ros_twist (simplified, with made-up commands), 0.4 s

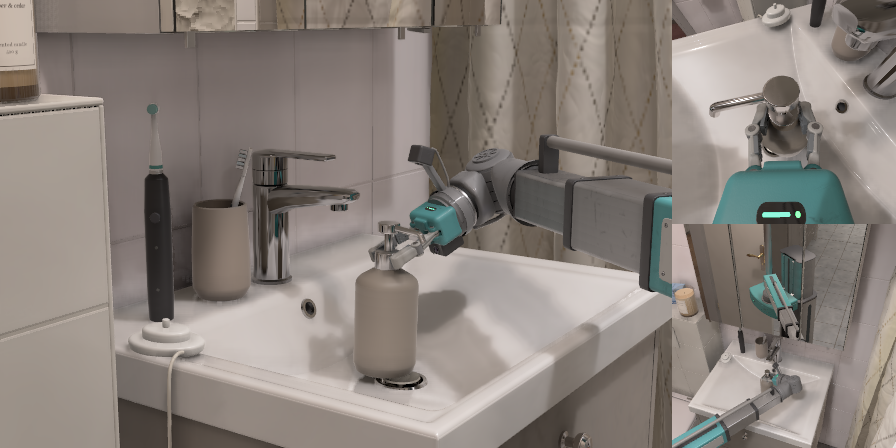R 463 -561 55, 74 55 -40, 60 -80 0, 32. Camera 483 694 353, 4 -98 -20, -100 -4 0

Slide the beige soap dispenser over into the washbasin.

twist: {linear: {x: 0.023, y: -0.008, z: -0.017}, angular: {x: -0.06, y: 0.08, z: 0.00}}
gripper: {position: 0.053}
